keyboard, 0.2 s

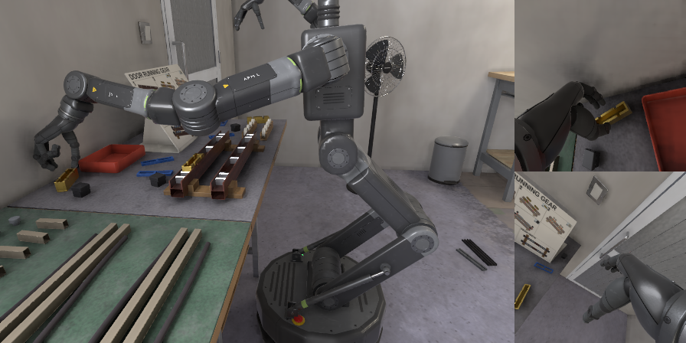R -32 -61 1565, 0 100 0, -99 0 16, 96, tips 15 -12 123, 21 106 124, 4 106 125, -13 107 122, -28 104 102. L -529 286 779, 0 100 0, 98 0 21, 36, tips 15 -21 124, 24 -72 125, 6 -72 125, -10 -40 66, -21 -40 59. Base. Camera 1196, -1 38 92, 100 3 0

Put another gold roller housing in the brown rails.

L> f11
